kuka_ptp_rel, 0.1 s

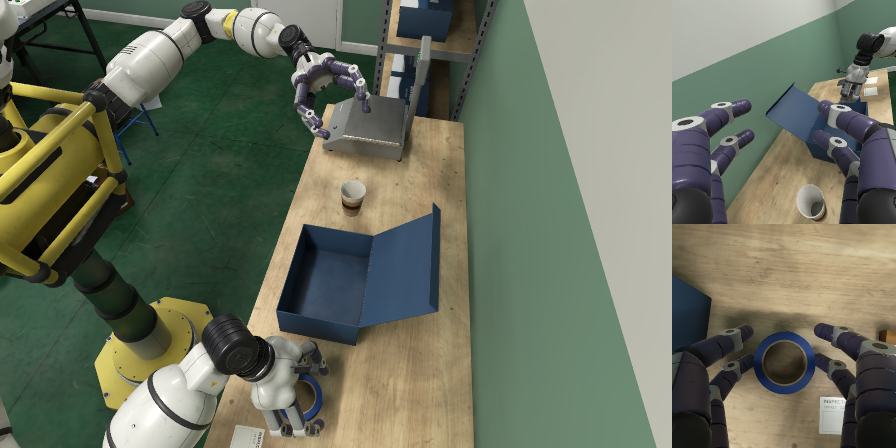R joints 66 35 -55 102 54 -96 136, 832 -254 52, 43 5 -90, 13 -99 0, 100, tips 29 -63 234, 29 63 235, -29 65 235, -29 -65 235. L joints -52 101 63 109 -24 27 -173, 763 394 426, 61 -78 -14, -74 -51 -43, 110, tips 29 68 235, 29 -67 235, -29 -67 235, -29 67 235. Torso joints 574. Camera 916 -504 1061, -10 62 -78, 98 21 4

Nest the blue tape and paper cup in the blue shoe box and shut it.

R: PTP_REL {A1 0.51, A2 -0.17, A3 0.15, A4 -0.10, A5 0.33, A6 -0.46, A7 -0.01}
R: GRIP(100.2)
R: SET_middle({middle_x 0.0, middle_y -1.1, middle_z 0.0})
L: PTP_REL {A1 -3.15, A2 0.77, A3 2.98, A4 -1.23, A5 -0.69, A6 0.29, A7 0.37}
L: GRIP(109.5)
